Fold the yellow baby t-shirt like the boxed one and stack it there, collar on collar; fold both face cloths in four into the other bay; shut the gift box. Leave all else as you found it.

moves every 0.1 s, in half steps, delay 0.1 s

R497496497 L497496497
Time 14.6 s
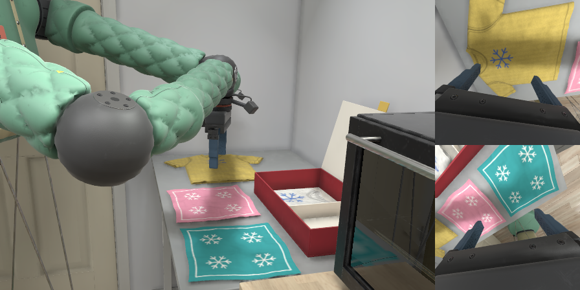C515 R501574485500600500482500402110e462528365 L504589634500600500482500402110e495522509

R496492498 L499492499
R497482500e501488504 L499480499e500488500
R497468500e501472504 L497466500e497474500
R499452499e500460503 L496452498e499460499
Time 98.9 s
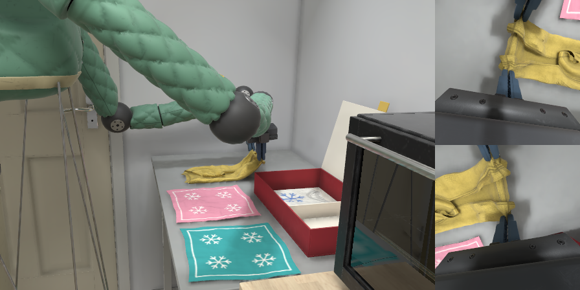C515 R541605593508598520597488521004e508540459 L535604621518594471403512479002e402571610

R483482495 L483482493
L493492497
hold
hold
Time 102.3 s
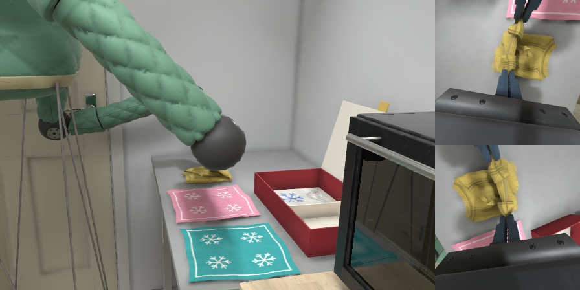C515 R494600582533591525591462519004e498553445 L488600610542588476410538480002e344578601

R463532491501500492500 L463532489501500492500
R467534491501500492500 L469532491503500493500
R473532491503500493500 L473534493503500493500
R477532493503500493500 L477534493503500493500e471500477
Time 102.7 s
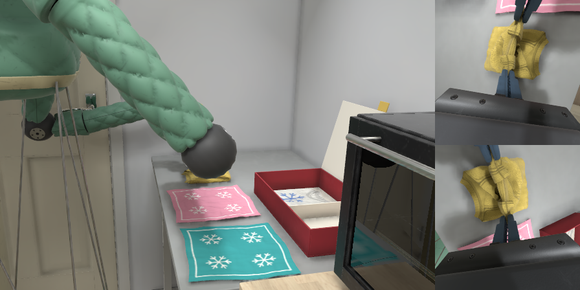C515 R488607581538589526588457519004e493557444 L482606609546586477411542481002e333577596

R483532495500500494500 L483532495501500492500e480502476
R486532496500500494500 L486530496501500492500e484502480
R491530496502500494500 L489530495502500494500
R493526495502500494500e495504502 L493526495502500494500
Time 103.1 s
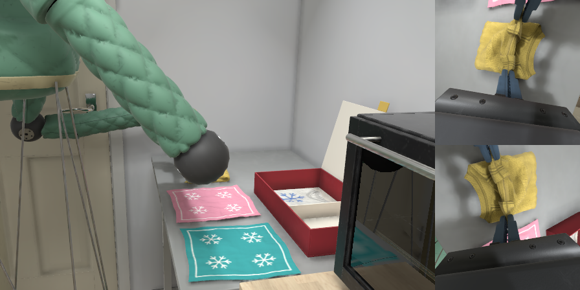C515 R484614581542587527586453518004e490560443 L478614608551583477414547481002e327577591

R495522496 L495522496
R497518497502500496500 L497520497502500496500
R497512497 L499510497
hold
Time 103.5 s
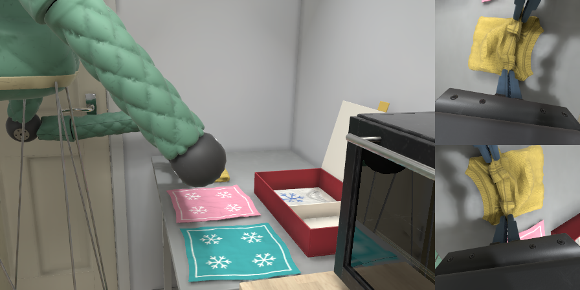C515 R483619580544585528585450518004e489561443 L478619608553582478415550482002e326577590

L498496499
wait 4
R501498498
hold
hold
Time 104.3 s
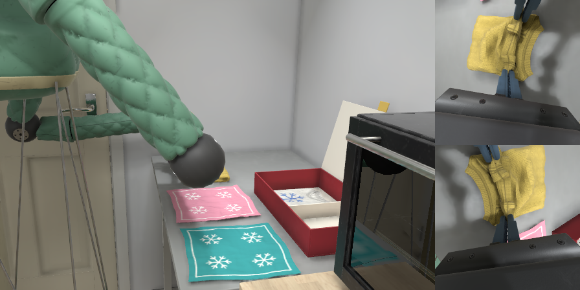C515 R484620580544585528585450518004e489561443 L478619608553582478415550482002e326577590

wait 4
R493498497 L493498497
R489498495 L489498495
R486496496 L487496495
R487496495 L487496495
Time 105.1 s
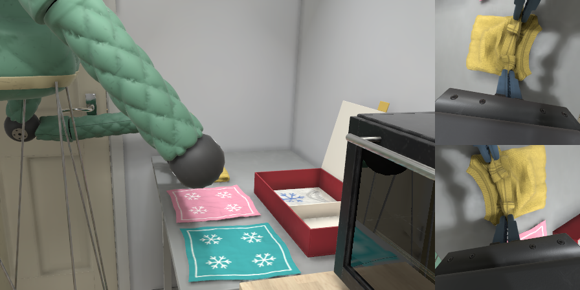C515 R482620580544585528585450518004e488561443 L476619607553582478415550482002e324576589

L491496496
hold
hold
R498498499
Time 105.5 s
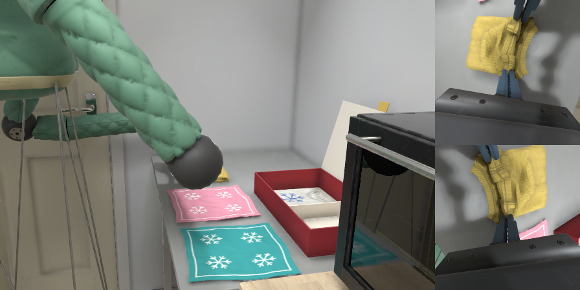C515 R481620580544585528585450518004e488561443 L475619607553582478415550482002e323576589

hold
hold
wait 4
R497496497500500500518 L499496497500500500520
R496494498
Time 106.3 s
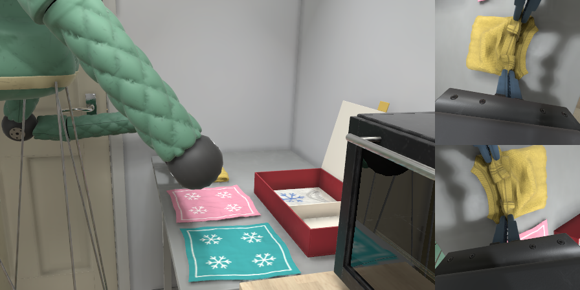C515 R481620580544585528585450518004e488561443 L475619607553582478415550482002e323576589

R496492498 L498492499
R497490497 L496490498e506504496
R493490495 L491488496
R487486495 L486488496
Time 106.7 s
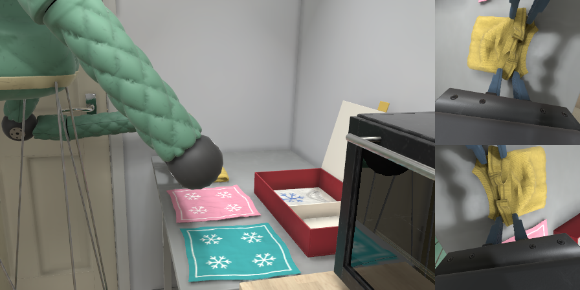C515 R480618580544585528585450518022e488561443 L474618607553582478415550482022e323576588

R483484493 L483484499
R484482491 L483480499
R490478492 L489476500
R496472494 L496474498
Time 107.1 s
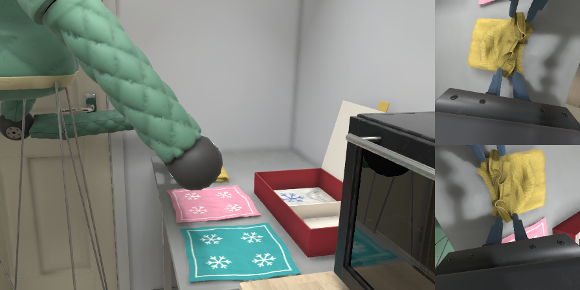C515 R478615578544585528585450518022e488562442 L471615607553582478415550482022e320574590

R502468496 L500470500
R502466496e514488508 L500468500e508500508
R499476497 L500476500
hold
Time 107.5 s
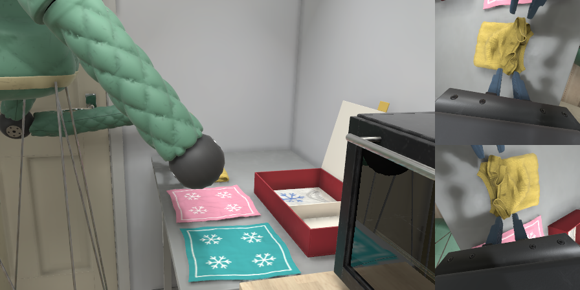C515 R478609578544585528585450518022e490560442 L472609608553582478415550482022e320574591

hold
hold
R506498500499500502520 L504498500499500502520
R514498502500500506500 L513498501500500506500
R522498505500498511500 L523498501500500511500
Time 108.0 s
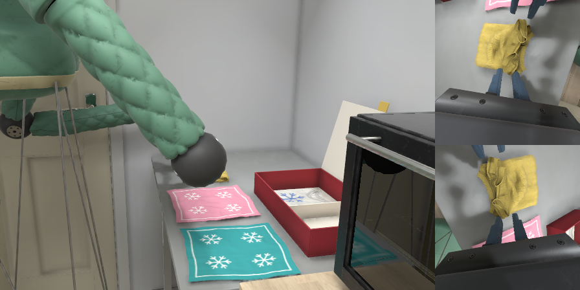C515 R479609578543586527585451518034e490560443 L472609608552582478415549482026e322574592

R528498505499498513500 L528498501498500514500
R532498507498500516500 L533498503499498517500e566514523
R536498508497500518500 L535498504499498519500e574514525
R537496509499500519500 L538496503499500519500e579512529
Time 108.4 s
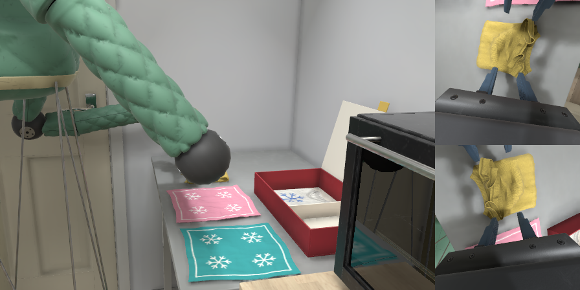C515 R486610580532591526591463519042e493557443 L480610609541588477409537480042e334577597

R539496510500500522500 L542496504498500521500e585508531
R539498510498500521500 L542498504498500521500e588506528
R543498511498498521500 L543498505500500522500
R542500509498498521500 L542498504500500522500
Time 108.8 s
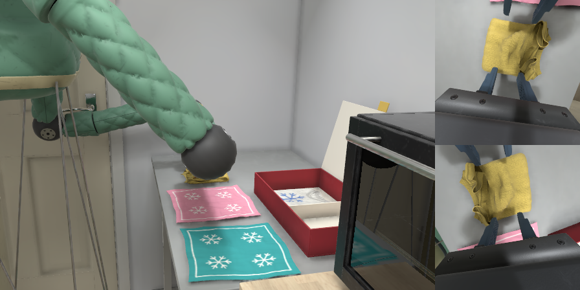C515 R494610583519595525595475520042e496555444 L488610610529593476405525480042e351578603

R542498509498500521500 L542496504498498521500
R537496509499500519500 L540498504499498519500
R532498507499500517500 L534498501499500517500
R528498505498500514500 L530496502500500515500e570498508
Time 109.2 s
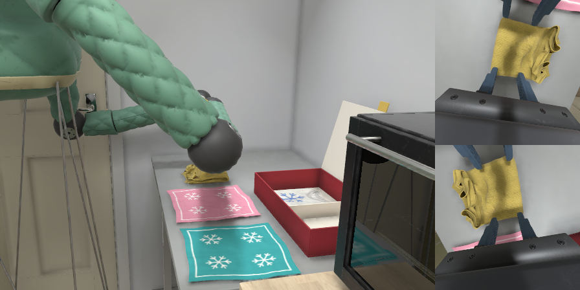C515 R503610585505597523597490521042e498552446 L497610612515596475403510479042e366578607

R524498504499500513500 L525496502499500513500
R520496504500500511500 L519496501498500510500
R514496502 L513496501500500506500
R506496500499500502500 L505498498
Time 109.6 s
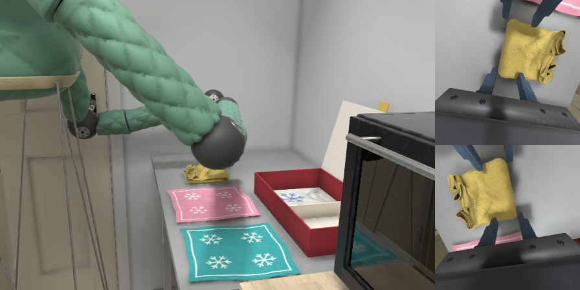C515 R508610587496597522598499521042e499551448 L502610612506596474402501479042e375577608

hold
hold
hold
hold
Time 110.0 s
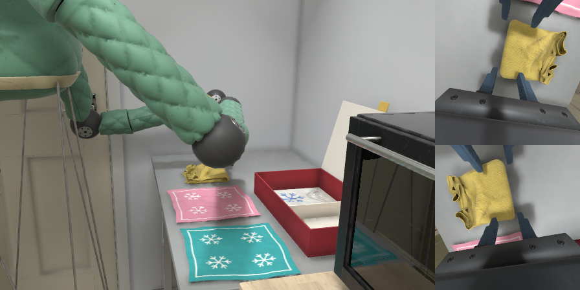C515 R508610587496597522598500521042e499551449 L503610612506597475402501479042e376577608

R499498497
R499498497
R499498497
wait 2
R499502497501500503494 L501502498500500504494
R501508498500500504500 L501508498500500506500
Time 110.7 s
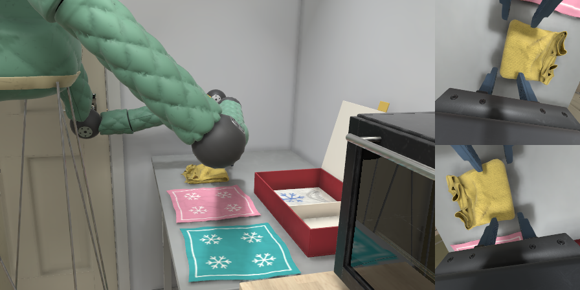C515 R508611587495597522598500521042e499551449 L503611612505597475402500479041e376577608

R503516499500500506500 L501514498500500506500
R502520501499500508500 L501520498499500508500
R500522500498500510500 L501522498498500510500
R500524500498498510500 L501524498498500510500
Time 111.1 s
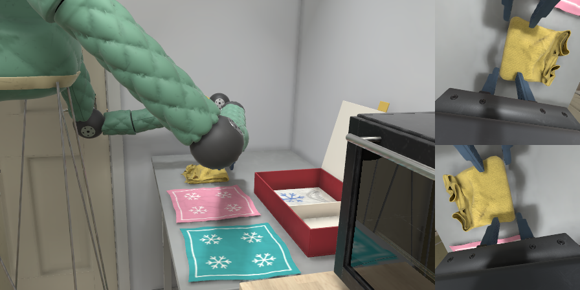C515 R509615587489597521598507521036e498552450 L503615612499596473402493479036e379577608

R500526500498500510500 L501524498498500510500
R500524500498500510497 L501524498498500510497
R500522500498500510500 L501522498498500510500
R500518500499500508500 L501518498499500508500
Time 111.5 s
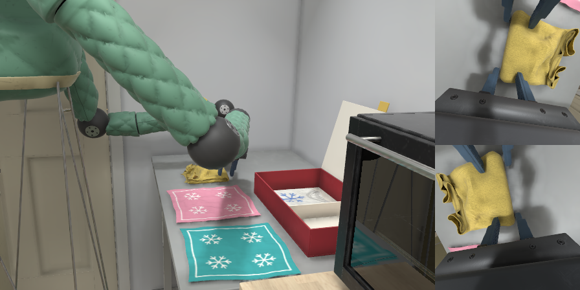C515 R509621588482596519597514521033e496553453 L504621613492596472403485479034e383576608

R501514498500500506500 L501514498500500506500
R501508498 L502508496
R501504498499500502500 L500504496e519502491
L499500497500500500500e516502492
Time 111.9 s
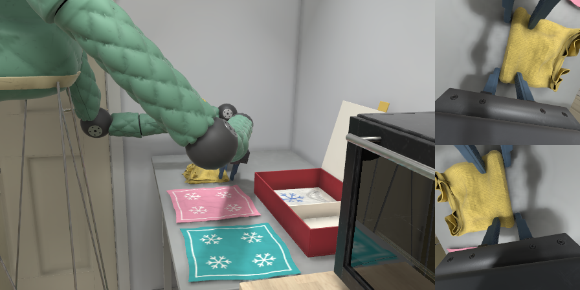C515 R510624588478596519596518521033e495554455 L504624613489595471404482479034e385576607

L499498497
hold
hold
hold
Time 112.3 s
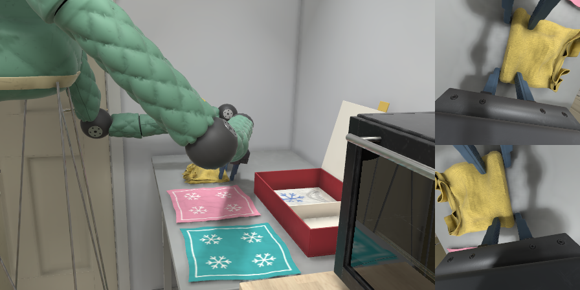C515 R510624588478596519596518521033e495554455 L504624612489595471404482479034e386577607

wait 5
R499498497501500498497 L497498497500498500497
R497498497
L496498498500500500496
R498498499500500500497 L498498499
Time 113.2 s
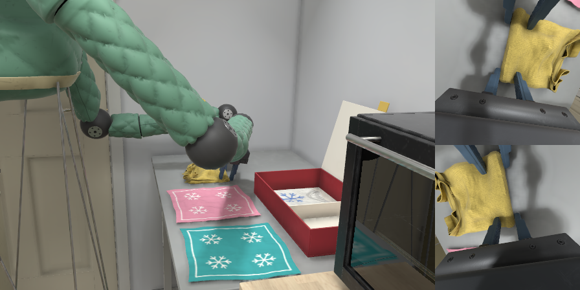C515 R509624588479596519596517521030e495554455 L504624612489595471404482479030e385577607

L499498497500500500497
R499498497500500500497
L499498497501500498497
R499498497500500500497
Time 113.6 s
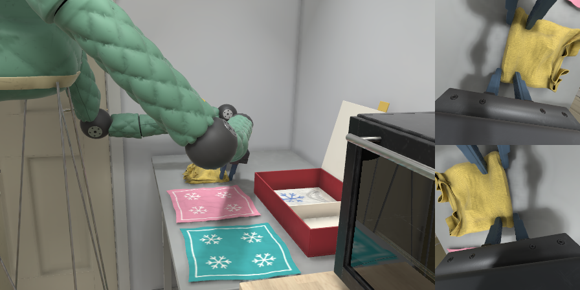C515 R509624588478596518596518521025e495554455 L504624612488595471404482479024e385577607

L498498499500500500497
R498498499500500500497
L499498497502500501497
R499498497501500498497
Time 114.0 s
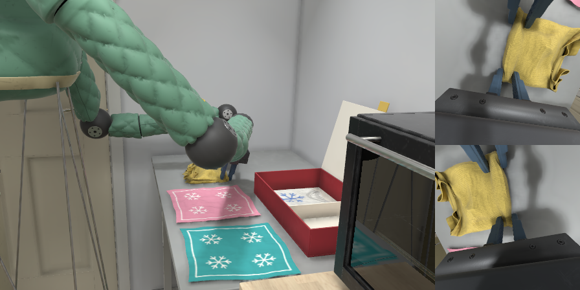C515 R509624588478596518596518521019e495554455 L504624613489595471404482479019e385577607

L499498497500500500497
R499500497500500500497
Re504494510 L499498497500500500497
R498498499500500500497
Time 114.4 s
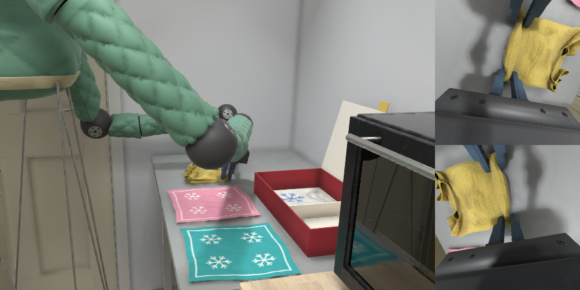C515 R510624588478596518596518521014e496554455 L504624612488595471404482479014e385577607

L499498497501500498497
R497500497500500500497
L499498497500500500497
hold
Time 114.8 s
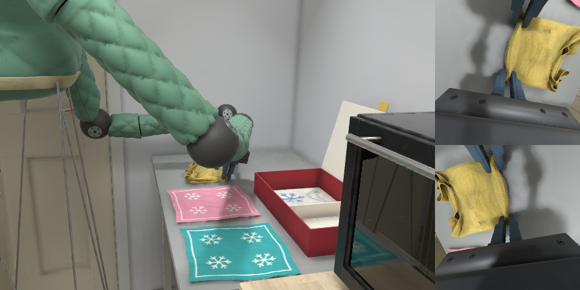C515 R510624588478596518596518521009e496553455 L504624612489595471404482479008e385577607

R499500497500500500497 L499498497500500500497
hold
hold
hold
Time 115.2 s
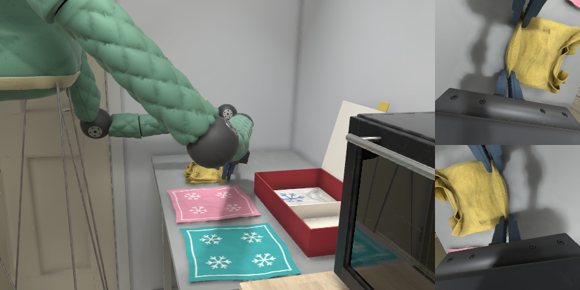C515 R510624588478596518596518521006e496553455 L504624612488595471404482479006e385577607

hold
hold
hold
hold
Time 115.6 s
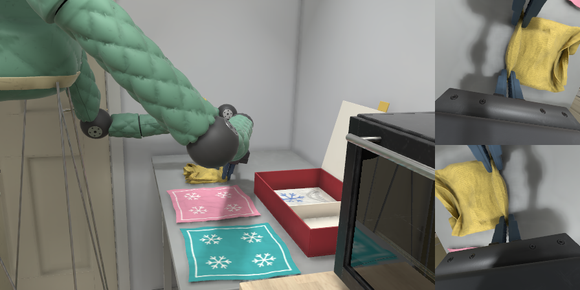C515 R510624588478596518596518521006e496553455 L504624612488595471404482479006e385577607

hold
hold
hold
hold
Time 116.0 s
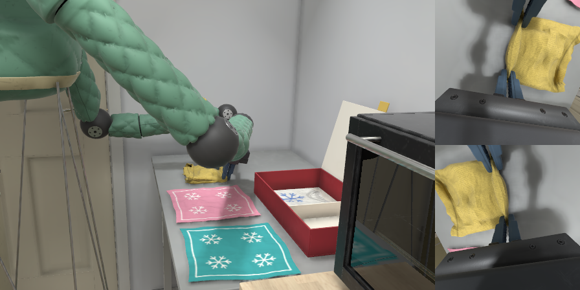C515 R510624588478596518596518521006e496553455 L504624612488595471404482479006e385577607

hold
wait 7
R497500497501500498500
R494494498502500496500 L494492498501500498500
R491488496502500496500 L491486496502500496500
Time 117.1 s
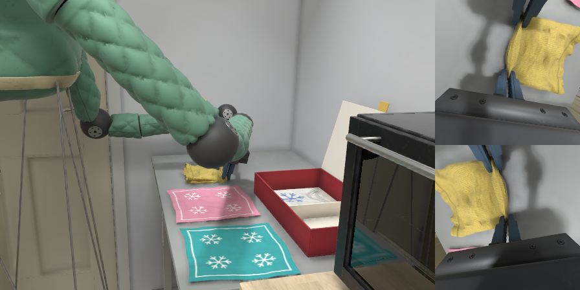C515 R509623588479596519596517521006e496553454 L504624612489595471404482479006e385577607

R487480495500500494497 L487478495503500493500
R483474493501500492500 L485472494501500492500
R481466494502500490500 L483468495501500492500
R481464494502500490504 L483464495502500490500
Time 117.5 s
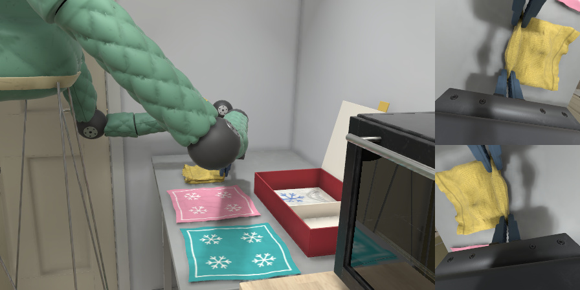C515 R506619587484597520597511521006e497553451 L501619612494596472403488479006e379577607

R483462495502500490500 L483460495502500490500
R485458494502500490500 L483458495502500490500
R485458494502500490500 L484458496503500488500
R484456496503500488500 L485456494503500488500e484500498
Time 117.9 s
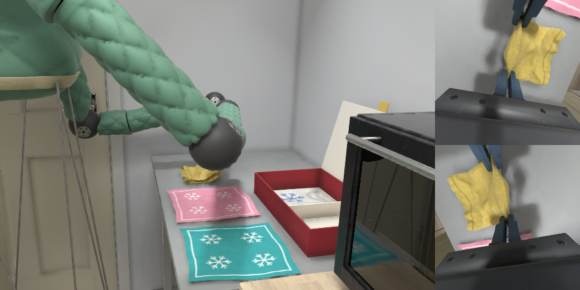C515 R503610586492597521598504521006e498552448 L498610611502597474402496478006e372577609

R486456496503500488500 L487456495502500490500e489500495
R489454495502500490500 L490454494502500490500e493500501
R492452494502500490500 L491454496502500490500e494498504
R493452495502500490500 L495452496502500490500e498498504
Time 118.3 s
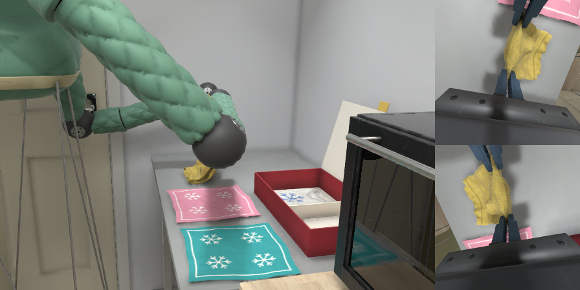C515 R501601586500597523598495521006e500550447 L495601610509597476402504478006e368577608

R495446496502500490500 L495444496502500490500e501496509
R496444494501500492500 L496442494502500490500e498486532
R496438494504500491500 L496440494502500490500e494476550
R497438492502500490500 L496438494502502490500
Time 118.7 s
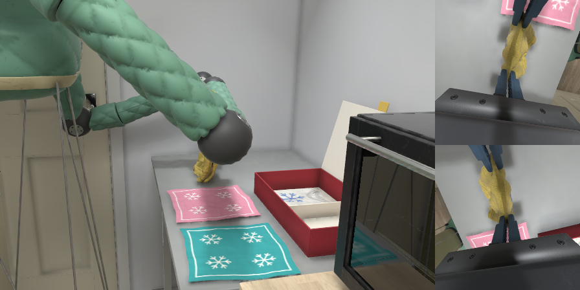C515 R500590585506597525597488521006e503547446 L495590610516596477403511478006e365574614

R497440492502500490500 L497440492502502490500
R497446492502500490500 L498444490501500492500e504484528
R498450490501500492500 L499450491501500492500e500474546
R500454489501500492500 L499454491501500492500e504478536
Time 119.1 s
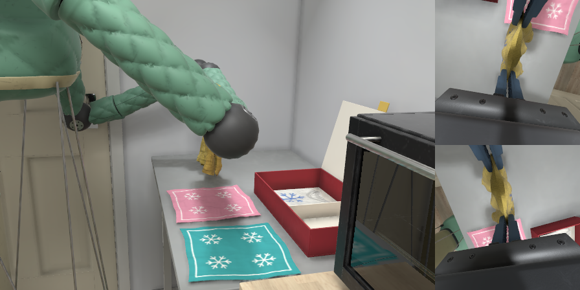C515 R500578584513596526596481521006e507544446 L495578609523595479404518479006e364570621

R505462489503500493500 L503462488501500492500
R508464486503500493500 L510460491503500493500
R518468482500500494500 L521462487503500493500
R527472477500500494500 L529466484503500493500
